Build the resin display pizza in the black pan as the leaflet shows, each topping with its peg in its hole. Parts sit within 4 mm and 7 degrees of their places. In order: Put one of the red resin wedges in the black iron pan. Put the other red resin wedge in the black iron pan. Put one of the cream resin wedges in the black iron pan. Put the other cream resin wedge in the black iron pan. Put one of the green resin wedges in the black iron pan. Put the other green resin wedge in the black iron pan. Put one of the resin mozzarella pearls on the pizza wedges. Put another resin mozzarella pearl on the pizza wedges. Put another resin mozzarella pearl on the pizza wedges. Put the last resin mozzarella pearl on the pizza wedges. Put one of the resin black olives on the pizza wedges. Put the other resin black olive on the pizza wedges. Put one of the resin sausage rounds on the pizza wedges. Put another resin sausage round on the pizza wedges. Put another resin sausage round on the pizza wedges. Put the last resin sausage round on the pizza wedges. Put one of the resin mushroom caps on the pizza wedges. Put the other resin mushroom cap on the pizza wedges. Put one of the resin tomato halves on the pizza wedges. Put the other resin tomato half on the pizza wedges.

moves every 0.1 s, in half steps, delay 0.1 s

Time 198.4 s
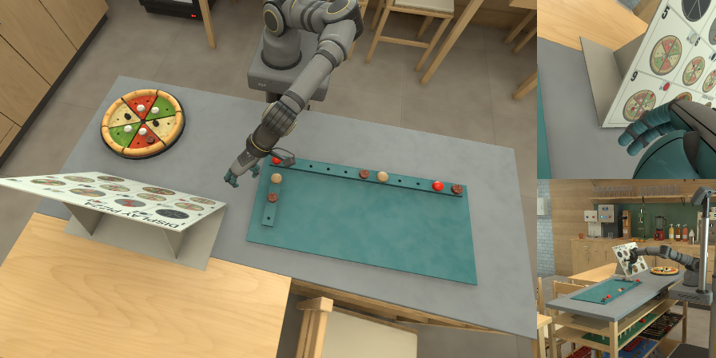C566 R489676325500600500410500456043t513512605i517567605m503567605e549620408

R583514459
R551512475
hold
hold
hold
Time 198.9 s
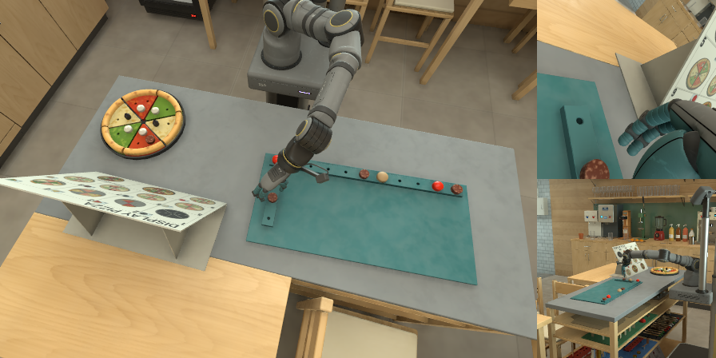C566 R505678317500600500410500456043t513512605i517567605m503567605e551626406

R498500499
hold
R498508499t500505500i500495500m500495500
R498520501
R496532501t500505500m500495500
R496534501t500505500i500496500m500495500
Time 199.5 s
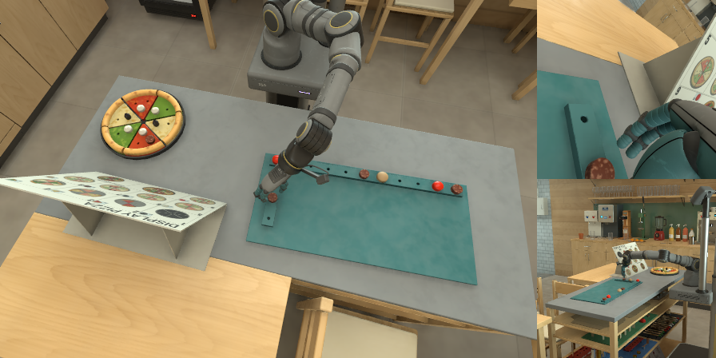C566 R505680317500600500410500456035t513515605i517563605m503563605e551626406

R498530501t500505500i500496500m500495500
R498524501t500505500i500496500m500495500
R498514499t500505499i500496500m500495500
R498508499t500505499i500496500m500495500
Rt500501500i500496500m500498500
